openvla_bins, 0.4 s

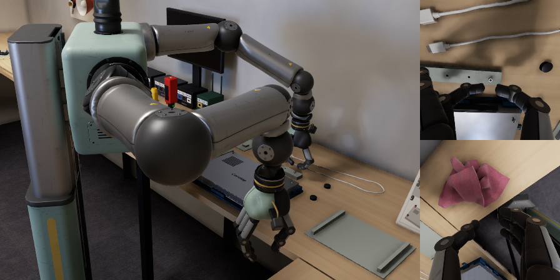R 111 222 908, -2 91 42, -99 5 -16, 36, tips 0 -28 145, 23 26 146, 0 26 147, -23 26 147. L 297 92 1509, -2 91 42, 64 34 -69, 17, tips 0 18 129, 23 -102 129, 0 -16 131, -23 -98 133. Base. Camera 1532, 2 -91 -42

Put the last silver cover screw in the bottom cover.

128 128 128 128 128 128 71 128 128 128 128 128 128 128 128 128 128 128 128 127 139 133 128 128 128 34 128 128 128 128 128 128 128 128 128 128 128 128 128 128 128
